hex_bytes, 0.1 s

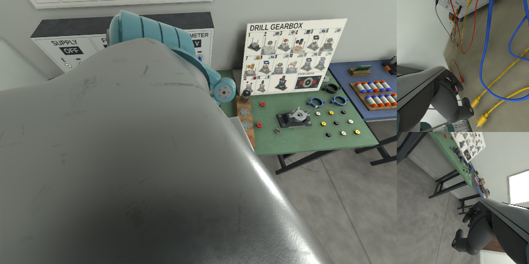R 424 439 -331, 36 92 -17, 43 0 90, 11, tips 18 28 106, 17 66 108, 6 43 74. L -19 545 269, 1 93 -38, 100 0 3, 12, tips 17 -28 107, 18 -66 108, 6 -44 74. Base. Head 75 63. Camera 602, 0 89 45, 100 0 0

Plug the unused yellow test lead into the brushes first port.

800800800800800800E1C800800800800800800800800800806802854800800800DFE800800800800800800800800800800800800800800
